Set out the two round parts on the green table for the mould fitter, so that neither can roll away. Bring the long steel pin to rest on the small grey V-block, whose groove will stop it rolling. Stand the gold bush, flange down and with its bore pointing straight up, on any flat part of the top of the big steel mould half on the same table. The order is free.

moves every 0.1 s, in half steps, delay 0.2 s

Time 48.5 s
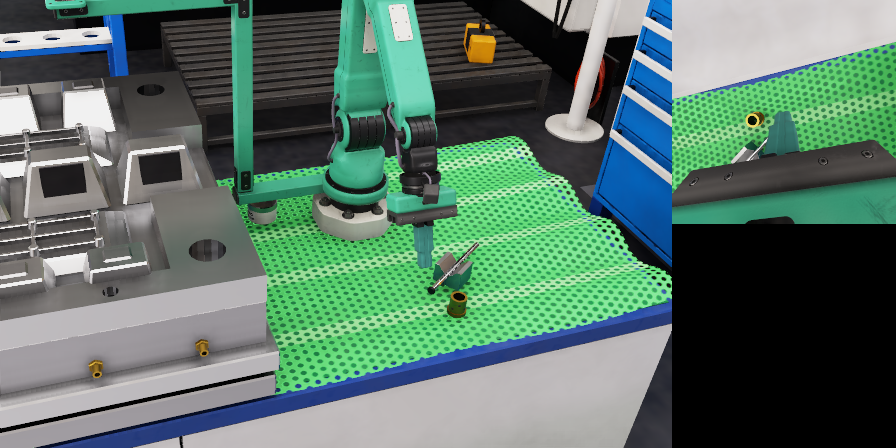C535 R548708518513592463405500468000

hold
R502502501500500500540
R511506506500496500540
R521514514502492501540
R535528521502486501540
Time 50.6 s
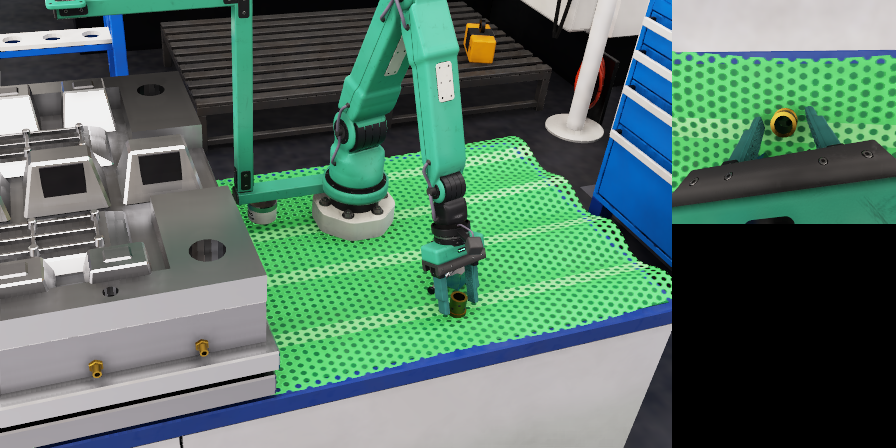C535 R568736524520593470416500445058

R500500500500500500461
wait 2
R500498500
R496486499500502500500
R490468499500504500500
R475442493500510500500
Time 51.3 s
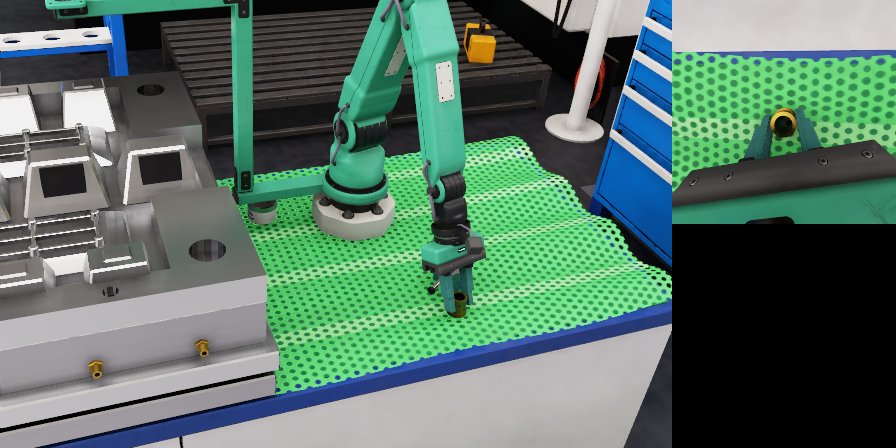C535 R568735524519593470416500445032

R455422489500514500500
R434410483500522500500
R418404480500526500500
R404406477500532500500
R397406475500534500500
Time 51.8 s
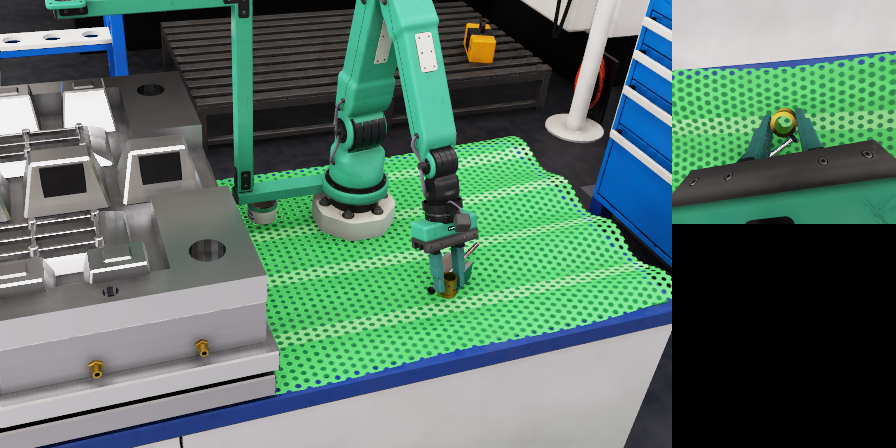C535 R559719522516593468410500456032

R392410475500536500500
R388412476500538500500
R385416477502538501500
R381420478502540501500
R378422479500540500500
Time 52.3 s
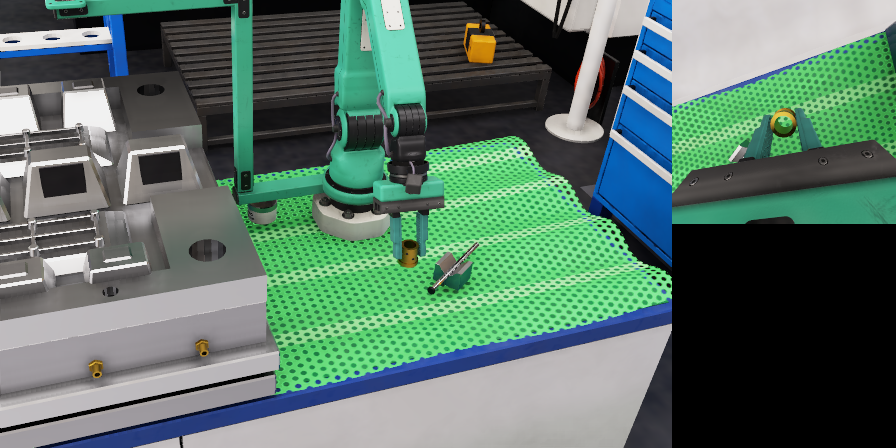C535 R537700517507593465402500481032

R376426480499540502500
R373428481499540502500
R371434483500540500500
R369438482500540500500
R366444483500540500500
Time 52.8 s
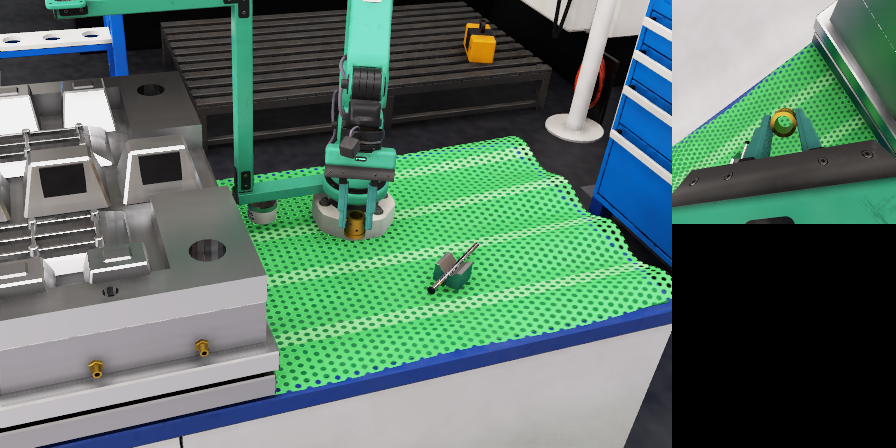C535 R512684513496593465401500511032

R362450482500540500500
R360456483499538502500
R359464481499536502500
R360472481499534502500
R366482479500530500500
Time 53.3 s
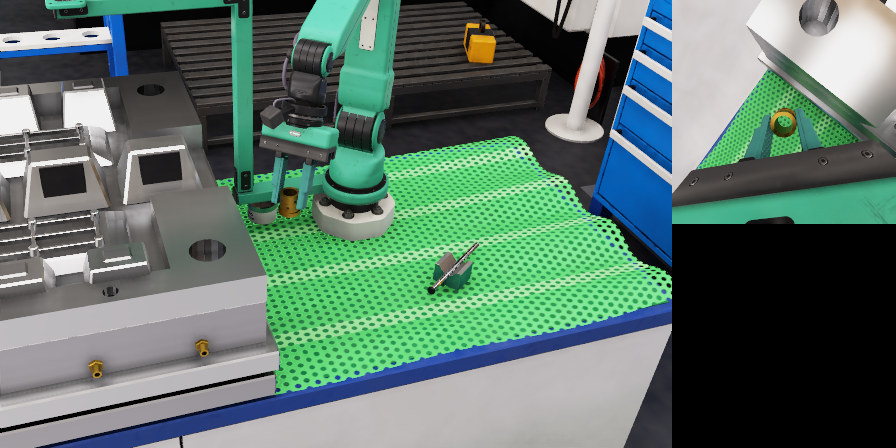C535 R484673509486594467408500539032

R378492481500526500500
R402500483499518502500
R429504486499512502500
R459504490
R480504495
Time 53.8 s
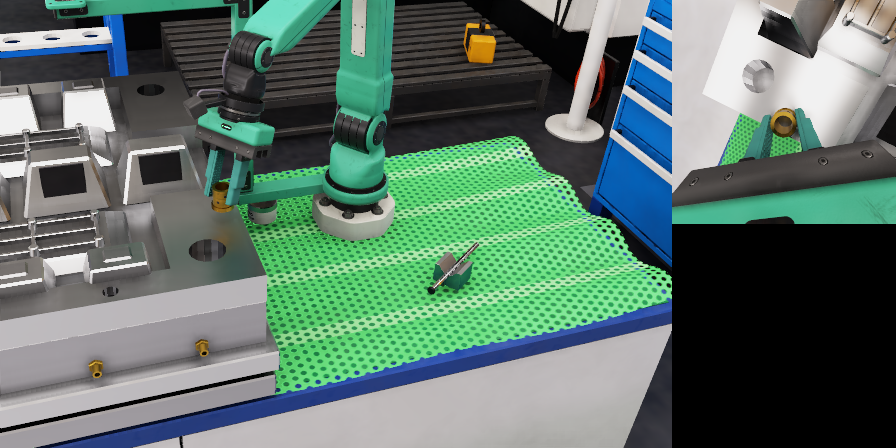C535 R461671505481594470416500554032

hold
hold
hold
R500508500
R500516500
R500524500
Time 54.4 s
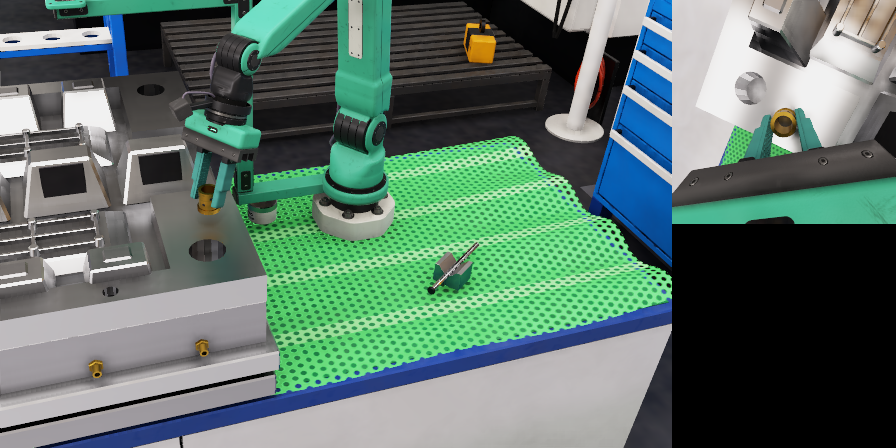C535 R458671504480593470417500555032

R500524500
R500522500
R500518500
hold
hold
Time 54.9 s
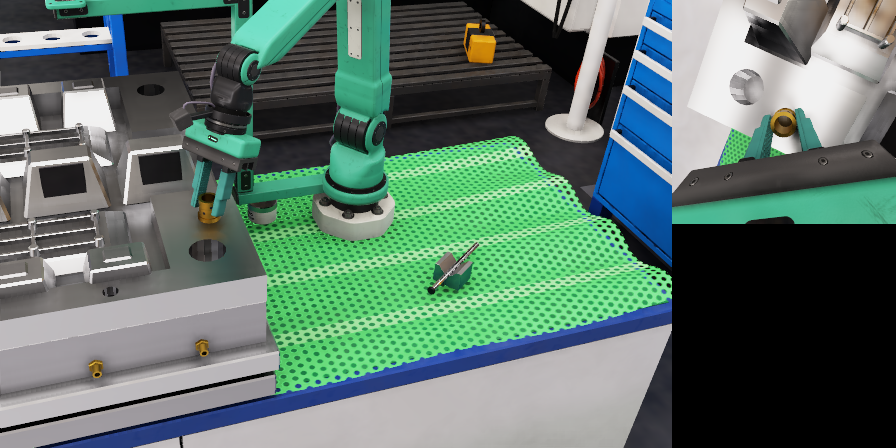C535 R458676504480593470417500555032

hold
R500502500500500500530
hold
R500502500
hold
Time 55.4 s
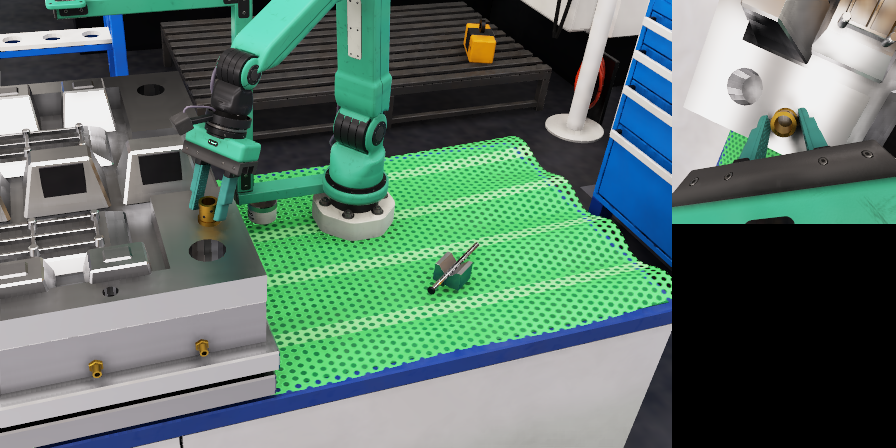C535 R458677504480593470417500555061

R501494503
R504482506
R507464511
R511446517
R516428522495500502540
R523412531489500507540
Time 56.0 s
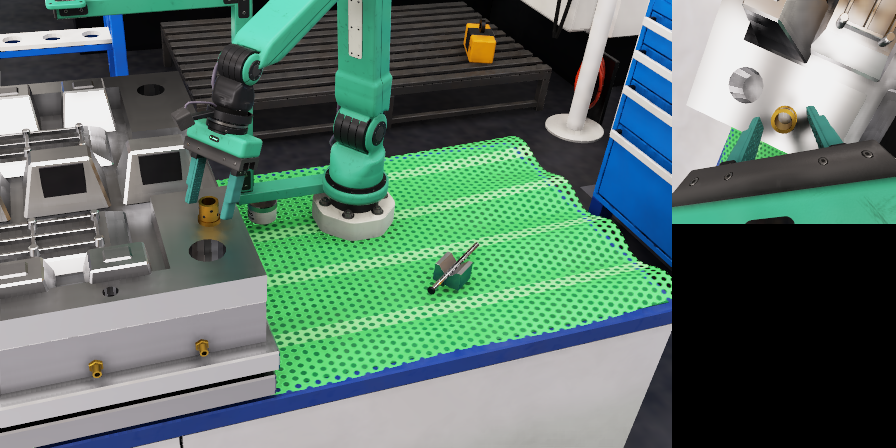C535 R459673505480593470417500555062

R526410536484500509540
R526418541483500511523
R524434536486500510500
R519452530489500507500
R512470519
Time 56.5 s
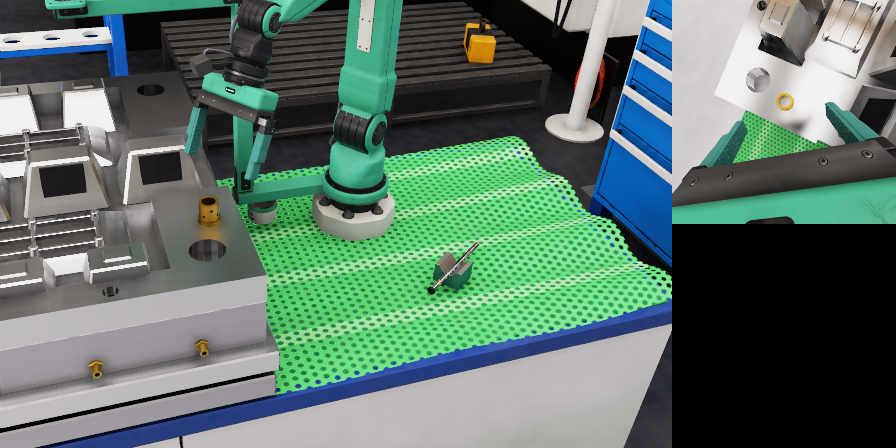C535 R464656513475589462417500555110

R507486511497500501500
hold
R500500500
hold
hold
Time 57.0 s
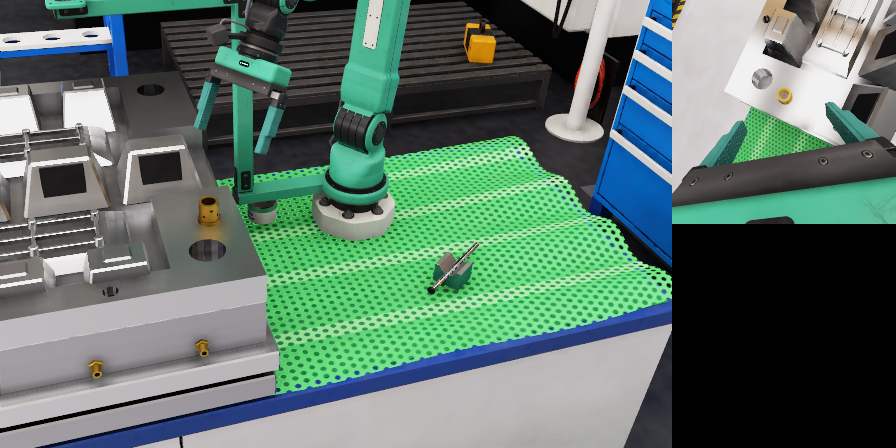C535 R466650516472587459417500555110

hold
hold
hold
hold
hold
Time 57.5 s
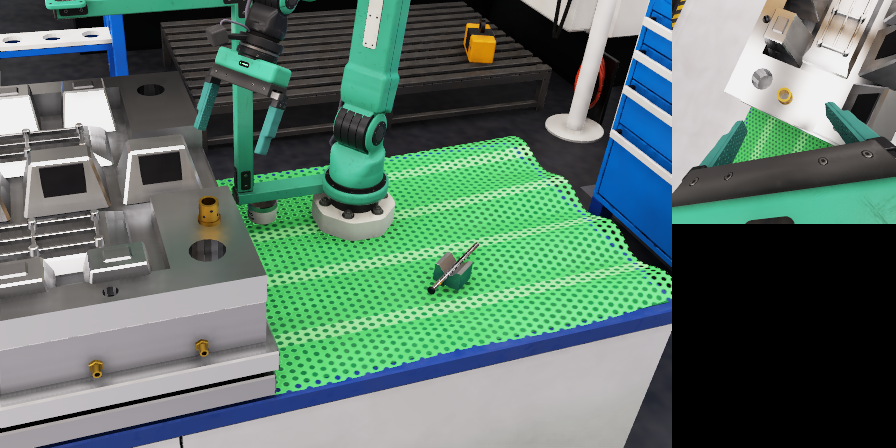C535 R466650516472587459417500555110

hold
hold
hold
hold
hold
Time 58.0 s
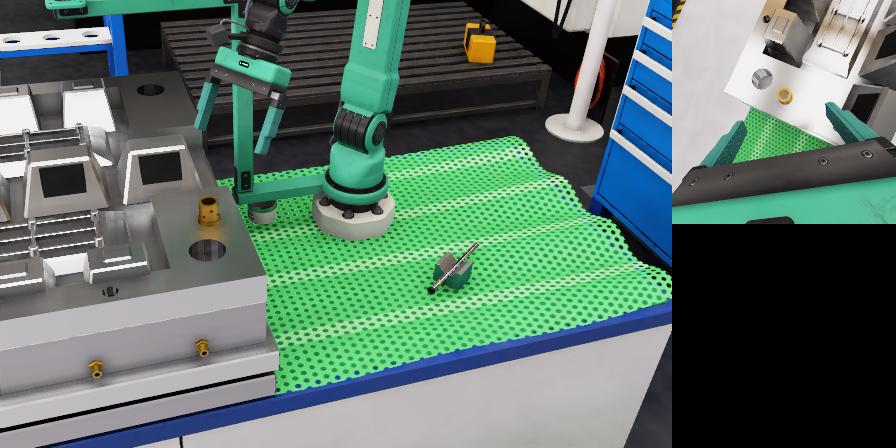C535 R466650516472587459417500555110

done
